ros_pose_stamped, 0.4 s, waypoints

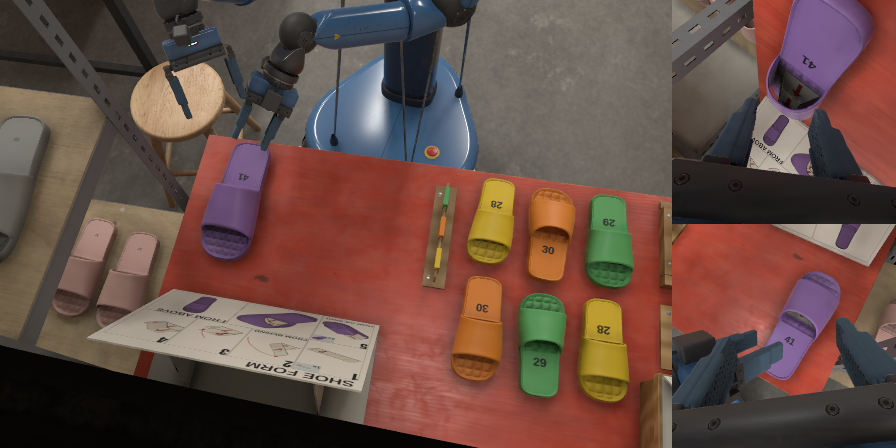R 525 -189 235, 49 43 -76, 73 -68 9, 94. L 517 -146 118, 74 -25 -62, -13 85 -50, 50. Base. Camera 980 295 1097, -33 -20 -92, -36 93 -7
right_pose: {position: {x: 0.5254, y: -0.1890, z: 0.2354}, orientation: {x: -0.854, y: -0.387, z: -0.334, w: 0.099}}
right_gripper: {position: 0.0936}
left_pose: {position: {x: 0.5170, y: -0.1458, z: 0.1175}, orientation: {x: -0.166, y: 0.885, z: -0.213, w: 0.380}}
left_gripper: {position: 0.0502}
base: {forward: 0.0000, left: 0.0000, turn_left: 0.000}

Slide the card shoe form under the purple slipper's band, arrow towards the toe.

finished: true
